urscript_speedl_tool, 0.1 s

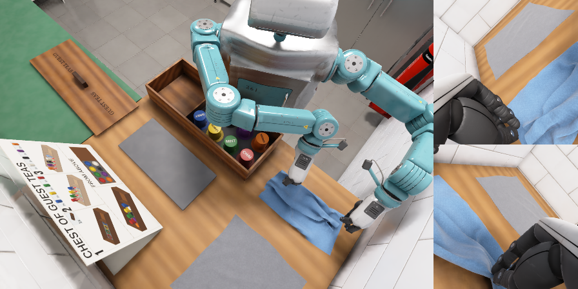R 272 767 245, 0 100 1, -49 1 -87, 0, tips 14 43 123, 21 50 125, 2 48 124. L 427 769 120, 0 100 0, 63 0 77, 0, tips 14 -42 123, 22 -52 126, 3 -51 125. Base. Camera 844, 3 90 43, 100 -3 0

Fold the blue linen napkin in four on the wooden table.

speedl(in_tool([0.001, 0.000, 0.004, 0.00, 0.00, -0.05]), a=5) # right
rq_move(255) # right
set_thumb([0.000, 0.000, 0.000]) # right
set_index([0.000, 0.000, 0.000]) # right
set_middle([0.000, 0.000, 0.000]) # right
speedl(in_tool([0.048, 0.024, 0.011, 0.00, 0.00, 0.00]), a=5) # left
rq_move(233) # left
set_thumb([-0.002, -0.032, 0.007]) # left
set_index([0.000, 0.062, -0.010]) # left
set_middle([0.010, 0.028, 0.000]) # left
set_base([0.000, 0.000, 0.00])
